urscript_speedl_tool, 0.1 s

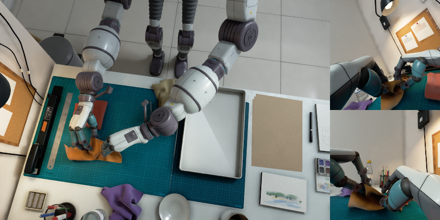R -288 978 154, 23 63 -74, -51 -58 -64, 14, tips 21 40 153, 30 74 155, 6 74 155. L -216 945 132, -62 75 -21, 61 64 46, 0, tips 21 -48 154, 30 -64 155, 6 -61 155. Base. Camera 1038, 1 96 29, 100 -1 0

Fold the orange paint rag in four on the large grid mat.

speedl(in_tool([0.000, -0.011, -0.003, 0.00, 0.00, 0.00]), a=5) # right
rq_move(235) # right
set_thumb([0.004, 0.014, -0.005]) # right
set_index([0.000, -0.011, 0.000]) # right
set_middle([0.000, -0.016, -0.005]) # right
speedl(in_tool([0.000, 0.000, 0.000, 0.00, 0.00, 0.00]), a=5) # left
rq_move(254) # left
set_thumb([0.000, 0.000, 0.000]) # left
set_index([0.000, 0.000, 0.000]) # left
set_middle([0.000, 0.000, 0.000]) # left
set_base([0.000, 0.000, 0.00])
